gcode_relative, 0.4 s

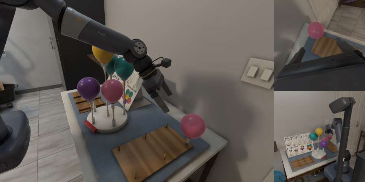R 671 -246 1086, 44 -45 -78, -77 -64 -7, 110. Base. Camera 321 -548 1340, 50 74 -45, 84 -54 5

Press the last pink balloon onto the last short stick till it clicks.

G91 G1 X49.2 Y-30.2 Z-34.7 A-2.7 B2.1 C0.7 S110.0
